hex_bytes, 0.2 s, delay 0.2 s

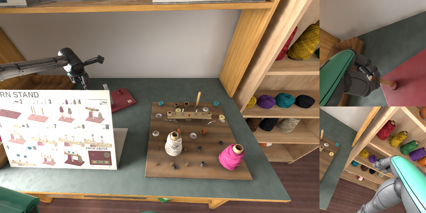R 428 72 139, 0 100 0, 21 0 98, 96, tips 15 -12 123, 21 106 124, 4 106 125, -13 107 122, -28 104 102. L -386 384 545, -8 100 0, 55 4 -84, 2, tips 15 -37 125, 24 -54 125, 6 -56 126, -10 -43 56, -22 -42 51. Base. Head 12 39. Camera 508, -1 70 72, 100 2 0

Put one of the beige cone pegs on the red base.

800800800800800800000800800800800800800800800800800800800800800800800801836800800800FFF800800800800800800800800800800800800800800800800800800800800
